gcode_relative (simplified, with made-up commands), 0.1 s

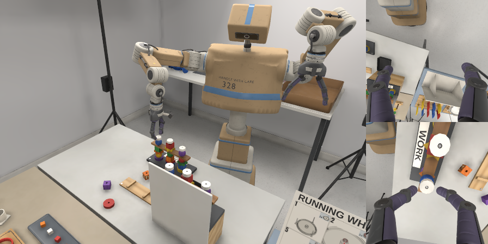R 376 -362 962, -1 0 -100, 99 -14 -1, 35, tips 0 -26 146, 0 26 146. L 376 250 1237, 3 0 -100, -1 100 0, 126, tips 0 75 146, 0 -74 147. Base. Camera 1353 46 1630, -84 -24 -49, -28 96 1

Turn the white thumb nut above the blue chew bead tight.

T1 G91 G1 X-1.0 Y-10.9 Z11.1 A0.0 B0.0 C0.0 S60.7
T1 M100 (thumb) 0.0 1.2 0.2
